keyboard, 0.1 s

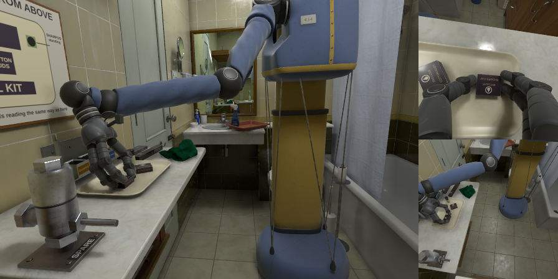R -250 225 613, 47 87 -17, -15 -11 -98, 49, tips 0 -36 177, 15 34 178, -15 38 178. Base. Camera 254, -1 21 98, 100 4 0

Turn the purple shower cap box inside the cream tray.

> r5 j1 z8 thumb 0 -1 0 index 0 2 0
